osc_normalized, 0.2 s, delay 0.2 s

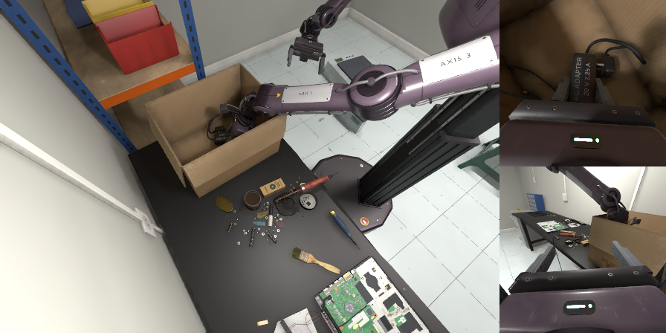R 444 -114 977, 0 100 -7, 99 1 14, 110. L 688 140 810, 49 9 -87, 18 -98 0, 45. Camera 509 639 1530, 9 -47 -88, -98 -19 0

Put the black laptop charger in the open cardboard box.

[0.000, 0.000, 0.000, 0.000, 0.000, 0.000, -1.00, 0.000, 0.000, 0.000, 0.000, 0.000, 0.000, 0.37]
